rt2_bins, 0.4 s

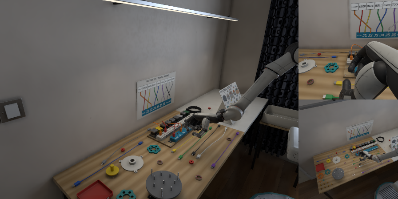R 677 334 136, 30 58 -76, 95 -28 17, 13, tips 24 42 154, 24 91 157, 9 62 105, -14 57 94, -30 55 84. Base. Camera 302 1261 717, 56 -75 -35, -80 -60 1

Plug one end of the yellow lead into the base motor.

0 162 135 83 127 129 127 232 128 128 128 128 128 128 128 128 128 128 128 128 128 128 128 128 128 128
